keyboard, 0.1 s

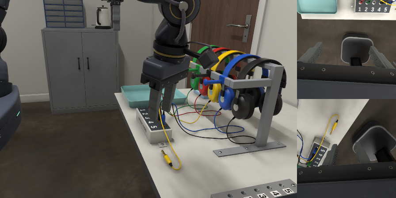R 32 201 484, -9 99 13, -60 4 -80, 41. L -110 41 818, 0 100 0, 20 0 -98, 110. Camera 371, 1 34 94, 100 -3 0

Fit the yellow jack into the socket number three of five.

R> d5 f9 w7 i1 e4 j1 x8
